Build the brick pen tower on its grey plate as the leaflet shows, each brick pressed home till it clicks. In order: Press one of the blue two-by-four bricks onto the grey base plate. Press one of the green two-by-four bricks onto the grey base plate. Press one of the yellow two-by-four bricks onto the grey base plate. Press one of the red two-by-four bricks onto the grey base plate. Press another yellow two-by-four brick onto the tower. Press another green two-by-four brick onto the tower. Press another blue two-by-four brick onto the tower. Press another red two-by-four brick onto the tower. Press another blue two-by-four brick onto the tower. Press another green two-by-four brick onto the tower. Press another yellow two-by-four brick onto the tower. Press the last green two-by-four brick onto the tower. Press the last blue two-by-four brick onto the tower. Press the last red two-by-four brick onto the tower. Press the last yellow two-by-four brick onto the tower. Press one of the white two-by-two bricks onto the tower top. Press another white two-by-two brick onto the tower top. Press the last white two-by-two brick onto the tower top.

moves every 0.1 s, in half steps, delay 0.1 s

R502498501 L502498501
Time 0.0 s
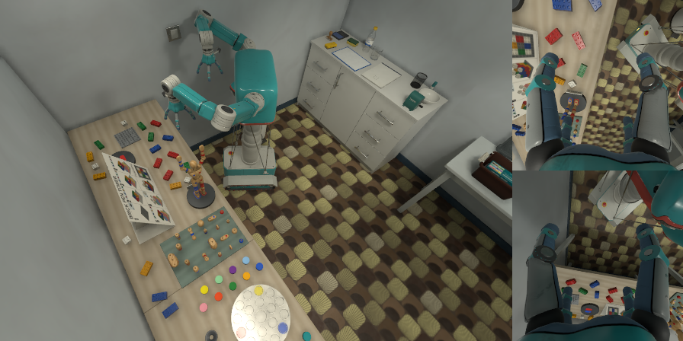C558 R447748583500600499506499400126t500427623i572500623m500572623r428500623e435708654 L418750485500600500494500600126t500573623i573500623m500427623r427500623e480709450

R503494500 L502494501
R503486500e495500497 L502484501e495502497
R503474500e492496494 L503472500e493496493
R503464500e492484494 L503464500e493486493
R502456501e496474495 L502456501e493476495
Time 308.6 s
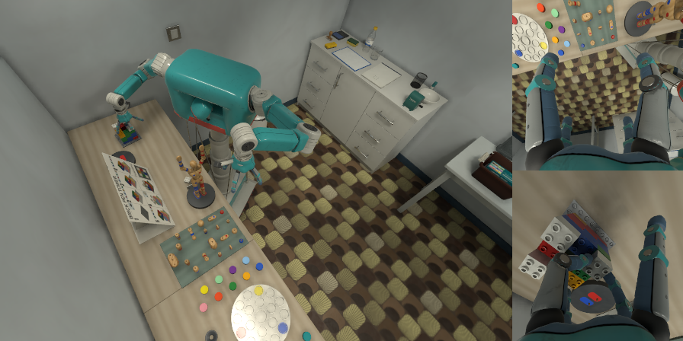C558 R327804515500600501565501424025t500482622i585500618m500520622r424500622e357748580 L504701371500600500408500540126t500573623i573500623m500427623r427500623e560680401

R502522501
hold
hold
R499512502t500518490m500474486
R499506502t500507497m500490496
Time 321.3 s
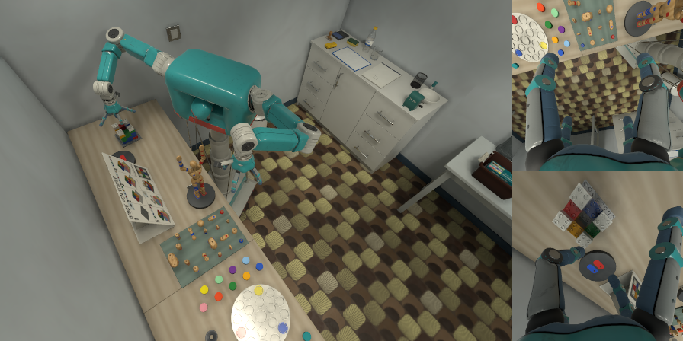C558 R325775503498600497565499424052t500467623i596500609m500533623r404500609e334700573 L504701371500600500408500540126t500573623i573500623m500427623r427500623e560680401

R528458473
R514476484503502499500
hold
R501498503500500500500
hold
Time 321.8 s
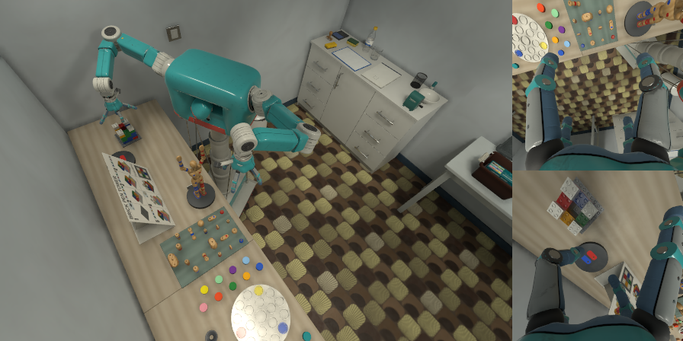C558 R331765497498600499564501423052t500467623i596500609m500533623r404500609e331696569 L504701371500600500408500540126t500573623i573500623m500427623r427500623e560680401

R500498500
hold
hold
hold
hold
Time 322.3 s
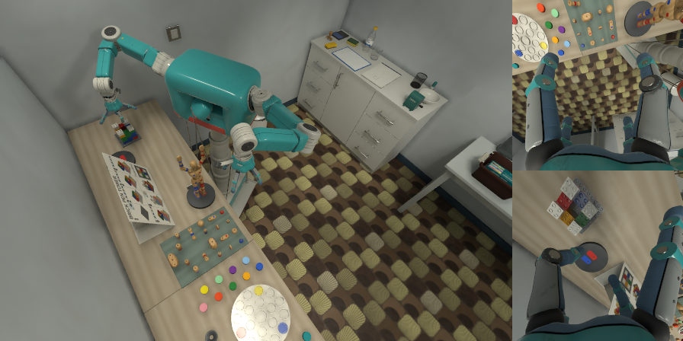C558 R331765497498600499565501424052t500467623i596500609m500533623r404500609e331696569 L504701371500600500408500540126t500573623i573500623m500427623r427500623e560680401

hold
hold
hold
hold
hold
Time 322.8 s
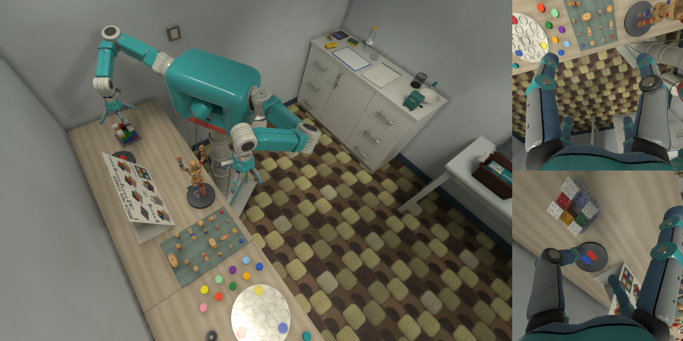C558 R331765497498600499565501424052t500467623i596500609m500533623r404500609e331696569 L504701371500600500408500540126t500573623i573500623m500427623r427500623e560680401

done
